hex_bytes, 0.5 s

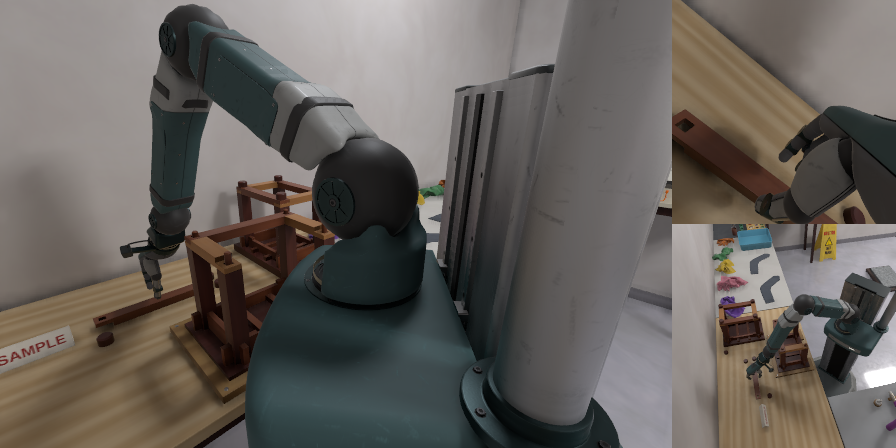R -452 416 704, -7 99 -8, -69 1 72, 27, tips 15 17 125, 15 76 125, 6 43 74. Base. Camera 1267, 0 33 94, 100 0 0

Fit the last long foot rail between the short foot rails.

7F980486F7F78097F8B8D800800800800800800800800800800800800
